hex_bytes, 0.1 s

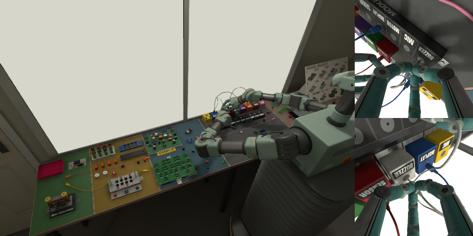R 322 1011 1215, -65 71 29, -65 -71 28, 4, tips 0 -7 144, 11 4 145, -11 4 145. L 300 1035 1105, 17 72 68, -17 70 -70, 3, tips 0 6 143, 11 -4 145, -11 -4 145. Base. Camera 1099, -1 67 74, 100 2 0

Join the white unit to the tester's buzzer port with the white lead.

7EA7FF81C800800800F8D8008008008008008008008008007F17F980F800800800FFF800800800800800800800800800800800800
